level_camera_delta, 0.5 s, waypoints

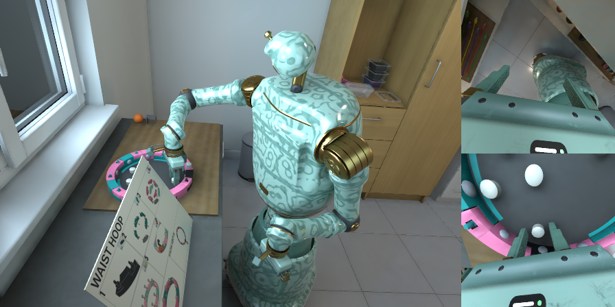R -161 720 896, 0 100 0, -44 0 90, 44. L 204 843 581, 0 100 0, -45 0 89, 110. Base. Camera 1533, 5 54 84, 100 -8 0

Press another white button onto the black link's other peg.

R500500500500500500456 B500500500
